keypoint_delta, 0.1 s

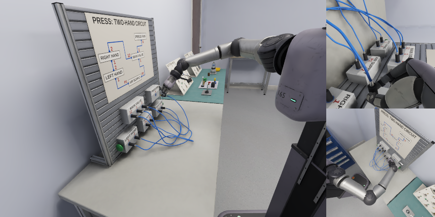R -19 305 804, -52 83 22, -39 0 -92, 2, tips 14 29 104, 13 50 106, 6 38 52, -8 36 47. Base. Camera 479, -4 44 90, 100 8 0

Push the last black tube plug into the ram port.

R494497505501502492505502500t501511496i502487496m500500500r500499501 B500500500
